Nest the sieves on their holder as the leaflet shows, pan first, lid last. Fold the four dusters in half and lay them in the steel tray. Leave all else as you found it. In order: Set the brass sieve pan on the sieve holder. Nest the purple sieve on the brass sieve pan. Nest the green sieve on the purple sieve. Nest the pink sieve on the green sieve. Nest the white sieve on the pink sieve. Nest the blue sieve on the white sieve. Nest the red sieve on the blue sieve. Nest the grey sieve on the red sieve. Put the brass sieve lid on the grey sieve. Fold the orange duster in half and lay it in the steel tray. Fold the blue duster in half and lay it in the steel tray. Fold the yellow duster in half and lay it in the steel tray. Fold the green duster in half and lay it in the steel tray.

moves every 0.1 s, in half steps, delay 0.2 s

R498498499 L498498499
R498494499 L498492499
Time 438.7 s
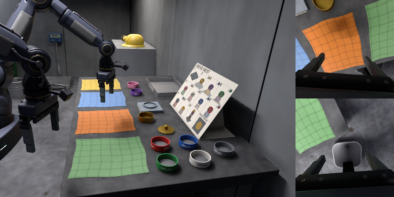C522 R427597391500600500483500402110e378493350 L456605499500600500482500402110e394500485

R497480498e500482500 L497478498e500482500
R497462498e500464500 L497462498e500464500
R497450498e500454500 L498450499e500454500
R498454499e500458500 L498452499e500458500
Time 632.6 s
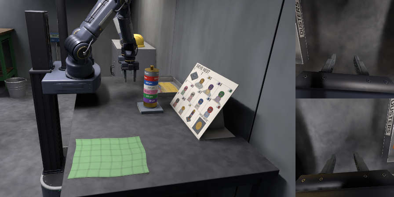C522 R474618606501600500598499522049e463492567 L464618651501600500402501478049e435488667

R495500497500500502500 L495500497
hold
hold
hold
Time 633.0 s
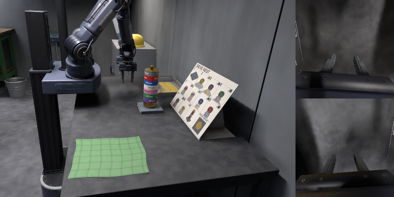C522 R471619605500600500598500522049e463492567 L461619650500600500402500478049e435488666

hold
B499498500
B497493500
B495485500
B492476500
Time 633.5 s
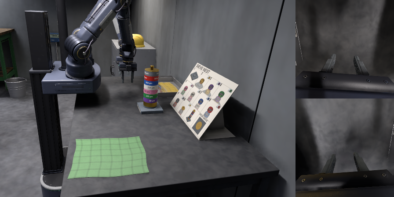C522 R471619604499600500598501522049e462492565 L461619649500600500402500478049e434488665

R499498496 B489468500
B486460501
B483454501
B481449500
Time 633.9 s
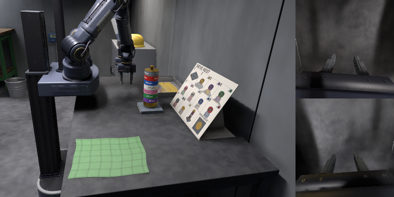C522 R470619591500600500598500522049e461492552 L460619636500600500402500478049e433488652

B479443500
B478438500
L499498496500500500500 B477436501
B476432501
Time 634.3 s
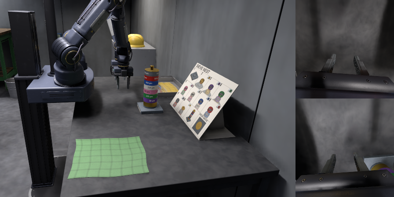C522 R467619566500600500598500522049e458492528 L456619612500600500403500478049e430488628

B476432501
B476432500
B475431500
B476432500
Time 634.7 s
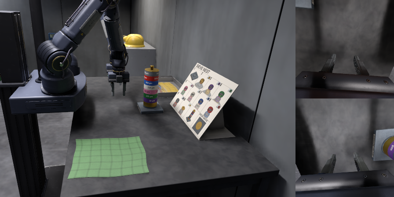C522 R463619537500600500597500522049e454492498 L453619582500600500403500478049e426488598

B477434501
B478438501
B480444501
B481449500
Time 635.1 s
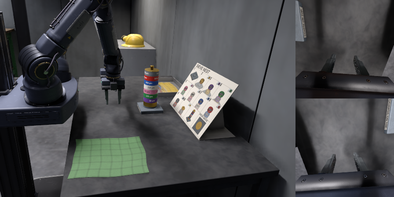C522 R460619508500600500597500522049e451492470 L449619553500600500403500477049e422488570

B484456500
B486462500
B490470500
B492478500
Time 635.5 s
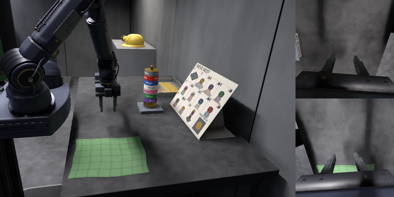C522 R457619487500600500597500522049e449492449 L447619532500600500403500477049e420488549

B495486500
hold
L497500503
hold
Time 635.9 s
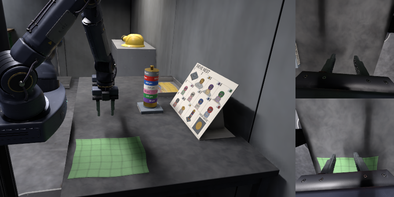C522 R456619480500600500597500522049e448492442 L446619526500600500403500477049e419488542

hold
hold
R501500488 L501500488
R503502476 L503502476
